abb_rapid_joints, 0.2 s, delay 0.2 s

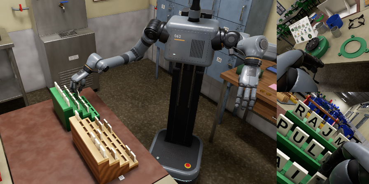R joints -28 29 27 118 20 -54 26, 387 -601 129, 20 -12 -97, 78 -58 23, 2, tips 16 37 123, 24 55 125, 6 55 124, -13 42 57. L joints 27 82 -7 133 69 -84 51, 519 277 380, 0 0 -100, -100 0 0, 96, tips 17 13 122, 29 -106 123, 6 -107 125, -18 -107 121. Torso joints 712. Camera 1431 130 954, -79 -26 -56, -32 95 1
T_ROB_R: MoveAbsJ [-27.6,29.0,27.3,117.6,19.8,-54.2,25.8], vmax, fine, tool0;
T_ROB_R: g_MoveTo 1.6;
T_ROB_R: Set_thumb [15.9,37.1,123.3];
T_ROB_R: Set_index [24.2,54.9,125.2];
T_ROB_R: Set_middle [5.6,55.4,124.0];
T_ROB_R: Set_ring [-13.5,41.9,57.1];
T_ROB_L: MoveAbsJ [26.7,82.1,-7.0,132.6,69.4,-84.3,51.0], vmax, fine, tool0;
T_ROB_L: g_MoveTo 96.0;
T_ROB_L: Set_thumb [16.8,12.6,122.0];
T_ROB_L: Set_index [29.1,-106.0,123.5];
T_ROB_L: Set_middle [5.6,-106.9,124.6];
T_ROB_L: Set_ring [-18.0,-107.0,121.0];
Set_torso [712.2];

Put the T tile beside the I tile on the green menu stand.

T_ROB_R: MoveAbsJ [-26.9,27.9,27.6,116.8,19.8,-53.9,26.9], vmax, fine, tool0;
T_ROB_R: g_MoveTo 0.0;
T_ROB_R: Set_thumb [22.4,73.5,103.9];
T_ROB_R: Set_index [22.2,33.3,115.1];
T_ROB_R: Set_middle [5.6,38.7,114.4];
T_ROB_R: Set_ring [-13.2,41.1,57.6];
T_ROB_L: MoveAbsJ [26.7,82.0,-7.0,132.6,69.4,-84.3,51.0], vmax, fine, tool0;
